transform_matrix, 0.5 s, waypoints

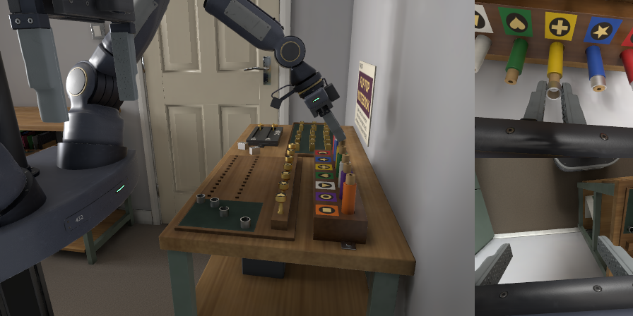R 377 -252 1091, 0 0 -100, 0 100 0, 110. L 653 251 931, 54 0 -84, 0 100 -1, 18. Base. Camera 589 -552 1136, -21 92 -32, 98 21 -3
right matrix: -1.000 0.001 -0.002 0.377 0.001 1.000 -0.001 -0.252 0.002 -0.001 -1.000 1.091; gripper: 0.110
left matrix: -0.840 -0.002 0.542 0.653 -0.004 1.000 -0.004 0.251 -0.542 -0.005 -0.840 0.931; gripper: 0.018
base: 0.000 0.000 0.000

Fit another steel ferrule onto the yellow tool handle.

right matrix: -1.000 0.001 -0.003 0.377 0.001 1.000 -0.001 -0.252 0.003 -0.001 -1.000 1.091
left matrix: -0.958 -0.002 0.286 0.658 -0.001 1.000 0.004 0.251 -0.286 0.004 -0.958 0.927; gripper: 0.010
